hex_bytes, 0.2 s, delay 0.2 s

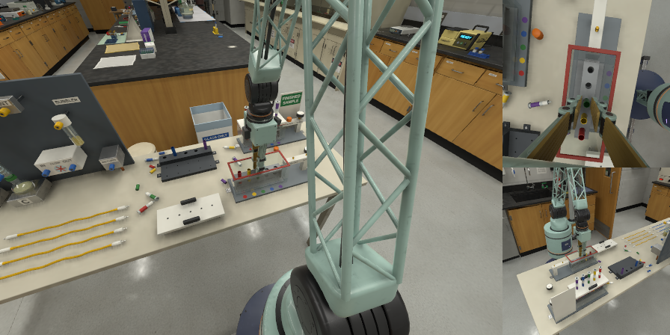R 30 577 574, 0 100 0, 33 0 -94, 24. Base. Camera 682, 0 71 70, 100 0 0

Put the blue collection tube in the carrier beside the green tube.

7DB7E1664800800800DC5800800800
